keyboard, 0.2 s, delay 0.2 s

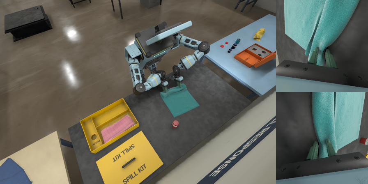R 234 1150 726, 27 85 -46, 43 -53 -73, 27. L 398 1151 782, 28 84 -46, -43 54 72, 24. Base. Camera 1973, -5 85 53, 100 6 0

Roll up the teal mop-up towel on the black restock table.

R> x6 L> x6
